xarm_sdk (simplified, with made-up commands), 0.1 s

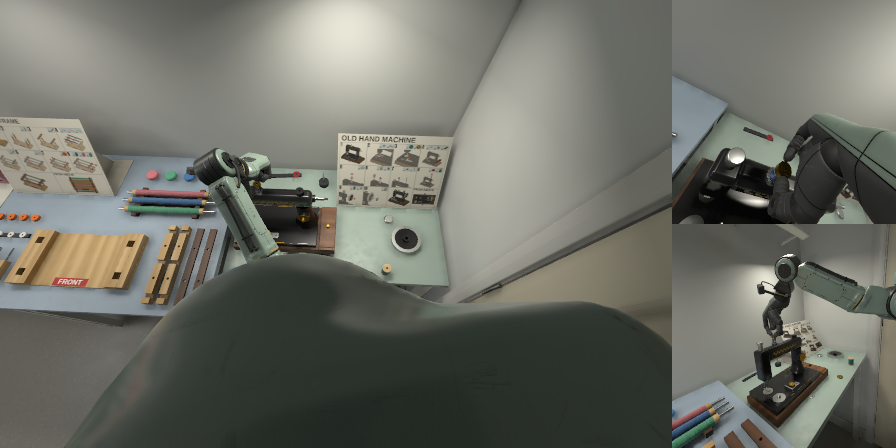R 661 27 272, -1 0 -100, 78 -62 -1, 15, tips 21 31 129, 24 78 131, 8 54 76, -14 51 68. Base. Camera 88 -23 982, 43 -17 -88, -36 -93 0
arm.set_servo_cartesian([660.9, 26.7, 272.2, -179.4, 0.6, 51.6])
arm.set_gripper_position(114)
arm.move_thumb(21.2, 31.2, 128.6)
arm.move_index(23.6, 77.8, 130.9)
arm.move_middle(8.4, 53.7, 76.1)
arm.move_ring(-13.8, 51.5, 67.5)
base.move(0.0, 0.0, 0.0)

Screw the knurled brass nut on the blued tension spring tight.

arm.set_servo_cartesian([662.4, 27.1, 271.6, -179.6, 0.0, 70.4])
arm.set_gripper_position(105)
arm.move_thumb(21.7, 32.8, 128.6)
arm.move_index(23.2, 78.7, 130.9)
arm.move_middle(8.4, 52.1, 84.3)
arm.move_ring(-13.8, 50.4, 73.7)
